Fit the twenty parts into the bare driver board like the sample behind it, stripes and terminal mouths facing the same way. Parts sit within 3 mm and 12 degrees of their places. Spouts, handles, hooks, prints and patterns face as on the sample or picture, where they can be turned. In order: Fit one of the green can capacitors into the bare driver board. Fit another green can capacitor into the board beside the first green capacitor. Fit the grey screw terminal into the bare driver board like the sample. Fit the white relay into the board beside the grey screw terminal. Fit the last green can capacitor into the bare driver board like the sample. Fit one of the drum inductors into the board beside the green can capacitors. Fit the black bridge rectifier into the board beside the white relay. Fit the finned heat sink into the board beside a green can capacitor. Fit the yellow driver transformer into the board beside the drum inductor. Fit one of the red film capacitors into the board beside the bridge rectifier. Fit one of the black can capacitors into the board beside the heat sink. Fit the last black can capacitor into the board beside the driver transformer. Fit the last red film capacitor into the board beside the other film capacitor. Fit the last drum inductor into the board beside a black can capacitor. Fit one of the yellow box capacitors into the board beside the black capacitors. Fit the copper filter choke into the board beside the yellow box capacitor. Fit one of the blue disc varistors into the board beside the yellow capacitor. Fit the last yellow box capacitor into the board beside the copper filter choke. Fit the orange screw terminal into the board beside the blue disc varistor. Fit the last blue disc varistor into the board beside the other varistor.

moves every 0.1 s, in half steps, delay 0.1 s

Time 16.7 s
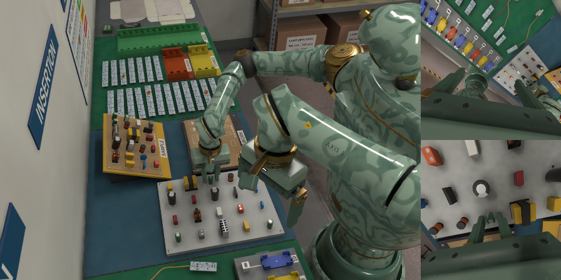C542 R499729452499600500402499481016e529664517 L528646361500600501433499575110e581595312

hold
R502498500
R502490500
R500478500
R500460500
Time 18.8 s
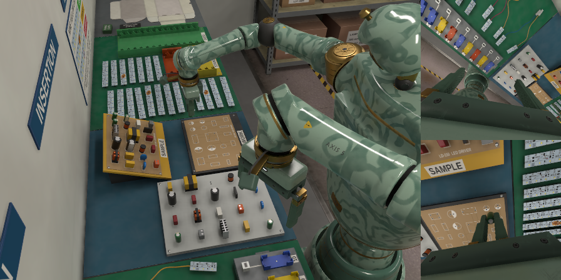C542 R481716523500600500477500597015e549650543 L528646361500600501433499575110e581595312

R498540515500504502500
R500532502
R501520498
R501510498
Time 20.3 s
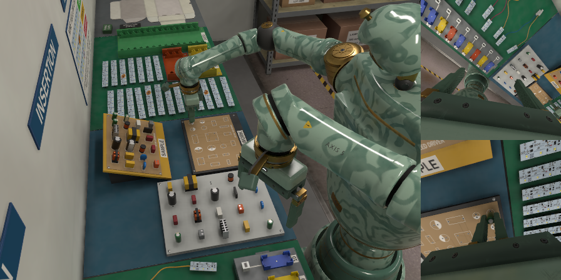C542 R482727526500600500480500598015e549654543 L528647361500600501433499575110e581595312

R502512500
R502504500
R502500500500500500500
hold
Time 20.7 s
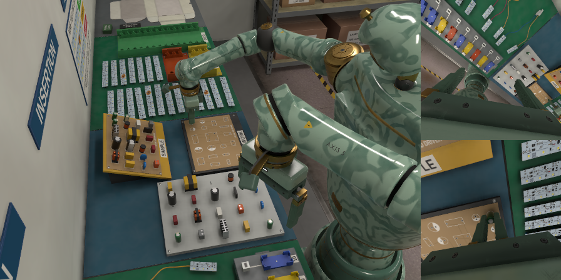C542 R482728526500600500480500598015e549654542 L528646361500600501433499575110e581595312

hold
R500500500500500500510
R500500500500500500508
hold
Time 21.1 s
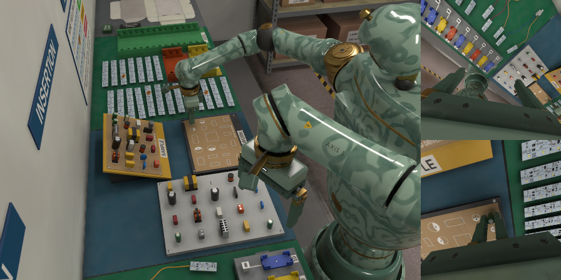C542 R482728526500600500480500598025e549654542 L528647361500600501433499575110e581595312

R502498500
R502496500
R500490500
R500480500
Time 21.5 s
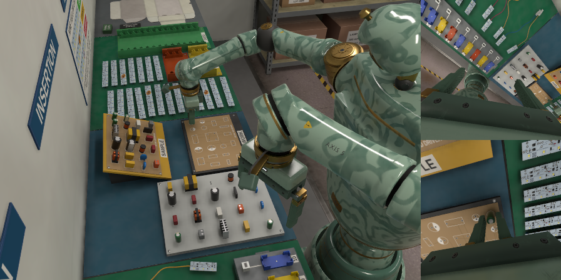C542 R482728526500600500480500598023e549654542 L528646361500600501433499575110e581595312

R503462495
R509448485
R523452459e511478510
R538466431500498500510e508480508
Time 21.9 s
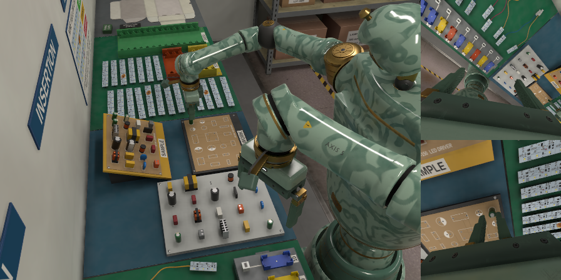C542 R482721525499600500480500598023e550652544 L528646361500600501433499575110e581595312

R548482412
R550494405500498498500
R550498405
R552500402500496498500
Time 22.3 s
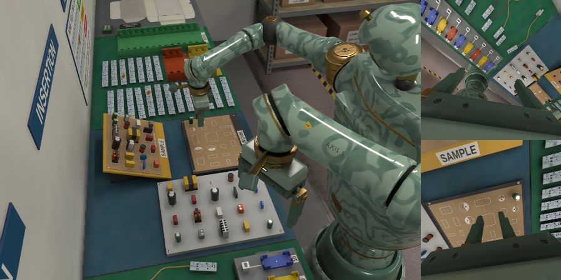C542 R491716507499600501479499598033e551649545 L528646361500600501433499575110e581595312

R554500402
R554500402498496499500
R552500402
R552500404500496498500
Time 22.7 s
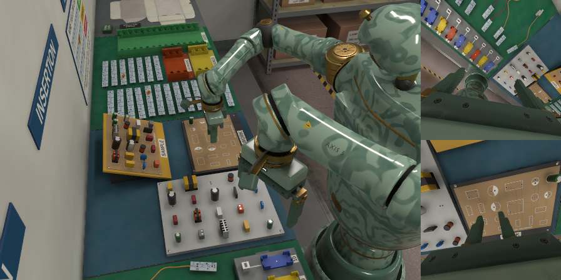C542 R502716486499600501477499597033e547651541 L528646361500600501433499575110e581595312

R552498404
R552498404498496500500
R552500404
R550498405500498498500
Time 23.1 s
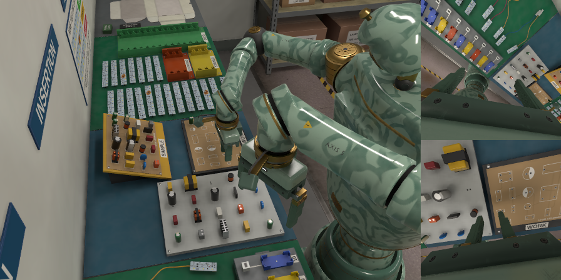C542 R513717465499600501474499597033e537653532 L528647361500600501433499575110e581595312

R550498405500496498500
R552498404
R553500406500496500500
R551500407
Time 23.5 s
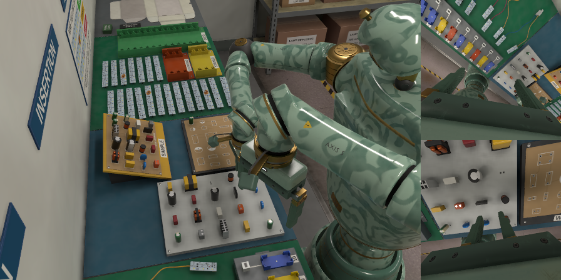C542 R524717443499600501472499596033e525654514 L528647361500600501433499575110e581595312

R551498407498496499500
R549498409
R543504419500498500500
R538510431500498500500
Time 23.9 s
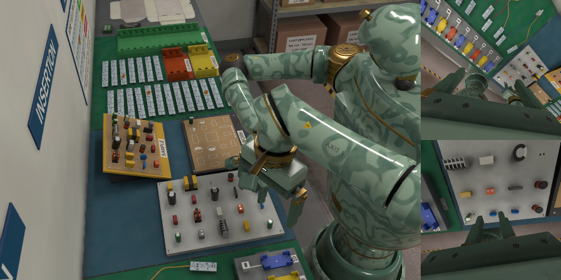C542 R535717423500600501470499595033e518655492 L528646361500600501433499575110e581595312

R530518447
R520526464
R508524483
R503518497
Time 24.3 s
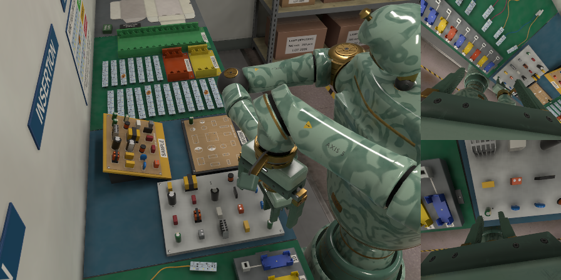C542 R541721411499600501469499595033e517657477 L528647361500600501433499575110e581595312

hold
hold
hold
R501510498
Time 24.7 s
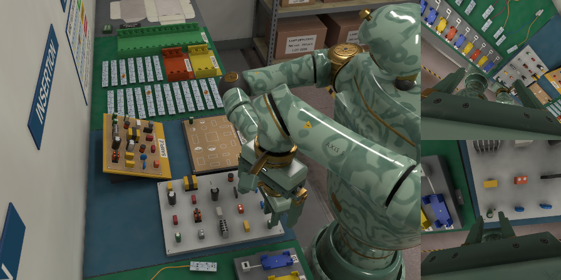C542 R541723410500600501469499595033e517659477 L528646361500600501433499575110e581595312

R501522496
R501526498
R500524500
R500516500
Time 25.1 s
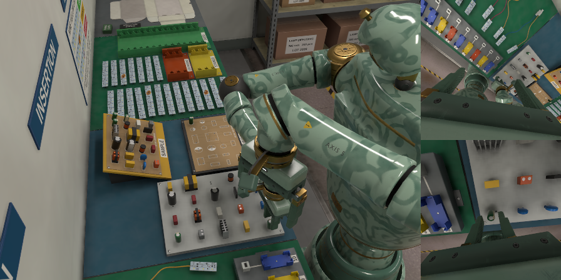C542 R541727410500600501469499595033e518662476 L528647361500600501433499575110e581595312

hold
hold
R500500500498500500467
Re503508505
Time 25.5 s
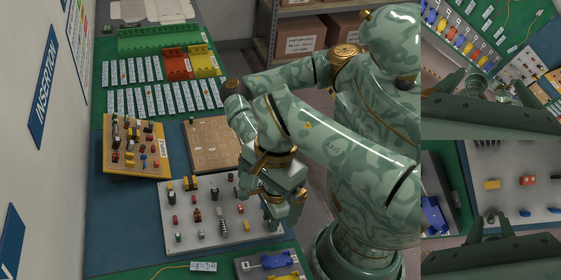C542 R541729410500600501469499595033e518663476 L528646361500600501433499575110e581595312

hold
hold
hold
R502498501498500500500
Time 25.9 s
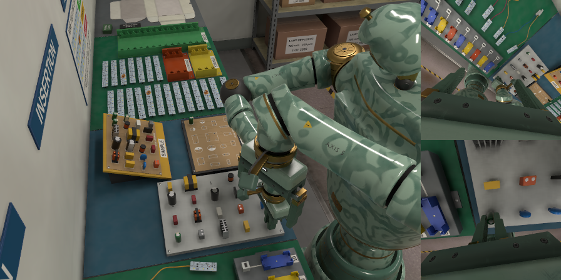C542 R541729410500600500469500595015e519664477 L528647361500600501433499575110e581595312

R502498501494500500500
R500498502486500495500
R500496502480500493500
R500496502478500493500
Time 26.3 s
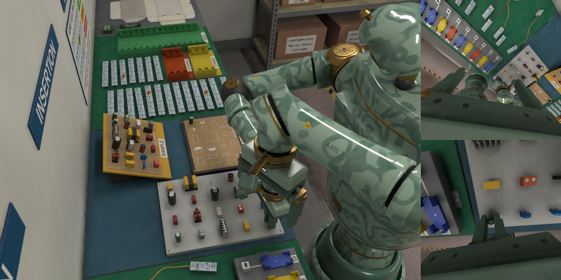C542 R541729410501600495469505595015e519666480 L528647361500600501433499575110e581595312

R500496502477500491500
R500496502477500491500
R500496502477500491500
R500496502477500491500
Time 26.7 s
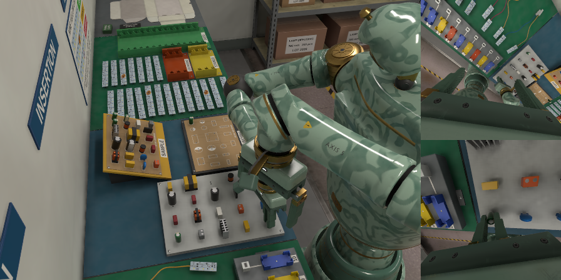C542 R541729411506598479469522592015e522671492 L528647361500600501433499575110e581595312

R502496500477500491500
R502496500477500491500
R502496500480500493500
R501500498484500494500
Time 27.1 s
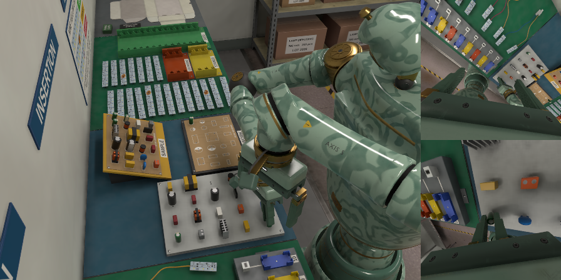C542 R540729412512592463471539587015e527675503 L528646361500600501433499575110e581595312

R501498498491500496500
R503498495502500501500
R505498495514500505500
R505498495518500506500
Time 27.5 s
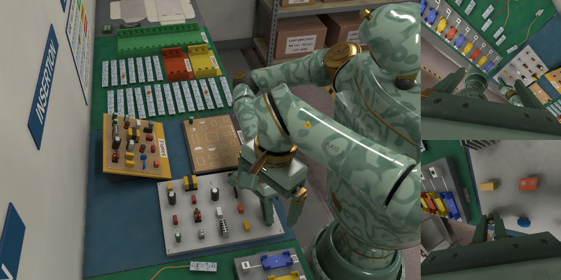C542 R540729412514590458471544585015e529676506 L528646361500600501433499575110e581595312

R505500495518500506500
R505500495516500504500
R503500495516500504500
R503500495516500504500
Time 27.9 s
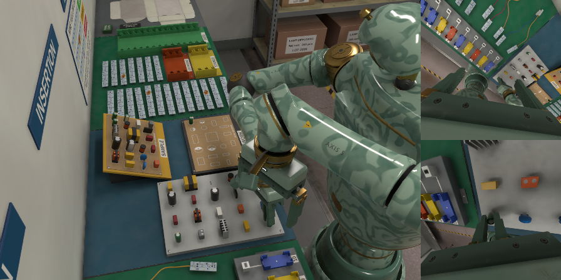C542 R541728411509595471470531590015e524673498 L528646361500600501433499575110e581595312

R503500497514500507500
R503498497514500507500
R503498497516500504500
R501500498518500506500
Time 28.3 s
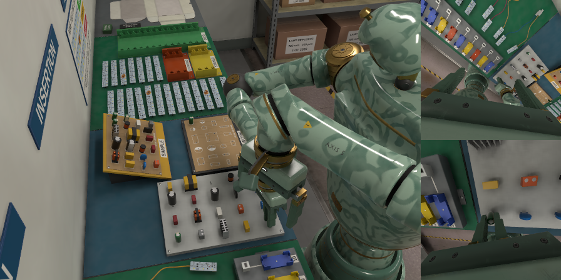C542 R541728410505598481469519593015e521669490 L528647361500600501433499575110e581595312

R500500500518500506500
R500498500516500506500
R502498500516500506500e495488462
R502500500516500506500
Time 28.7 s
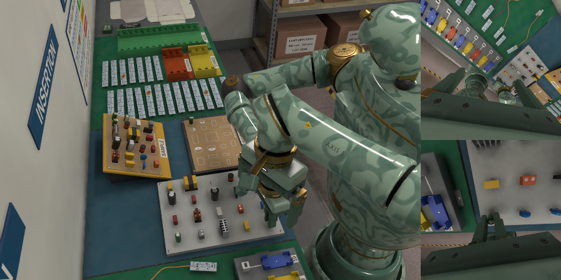C542 R541728410502600494469506595015e519665481 L528647361500600501433499575110e581595312

R500498498514500505500
R500496500
R502494501500500500500
R500494502496500499500
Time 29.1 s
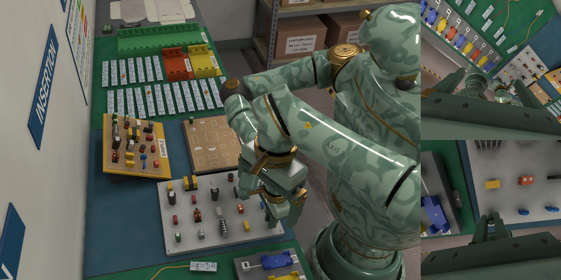C542 R541728409499600503469497595015e518663475 L528647361500600501433499575110e581595312

R500494500496500499500
hold
hold
hold
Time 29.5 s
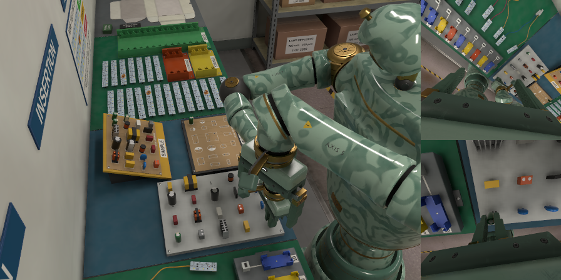C542 R541727410499600501469499595015e518663476 L528647361500600501433499575110e581595312

R500490500
R500478502
R499460504500498500500
R495448514500494500500
